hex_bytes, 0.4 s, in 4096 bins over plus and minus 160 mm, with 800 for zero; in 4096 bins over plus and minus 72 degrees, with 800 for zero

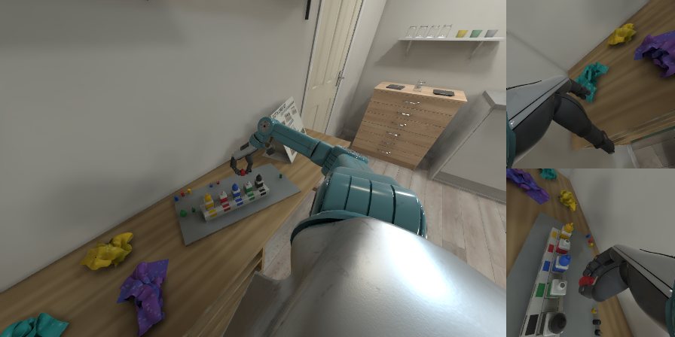R -45 455 563, 0 100 1, -100 0 0, 18, tips 16 30 124, 24 61 125, 6 64 125. L -352 456 -90, 5 100 -3, 86 -6 -50, 96, tips 15 12 123, 21 -106 124, 4 -106 125. Base. Head -60 38. Camera 1370, 0 61 79, 100 0 0

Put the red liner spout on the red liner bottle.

A4BA496C88047FC579F6C7F27B980C80682C80B7FF82A815800800800800800800000800800800800800800800800800800800800800800
